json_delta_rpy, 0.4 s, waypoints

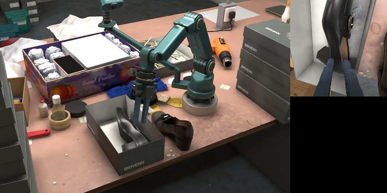R 309 -168 114, 30 -4 -95, -68 69 -25, 20. Camera 1236 119 850, -80 -23 -55, -28 96 1

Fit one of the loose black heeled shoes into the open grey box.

{"arm": {"position": {"x": 12.2, "y": -15.3, "z": -7.1}, "rotation": {"roll": -4.4, "pitch": 12.2, "yaw": 5.0}, "grip": 0.68}}
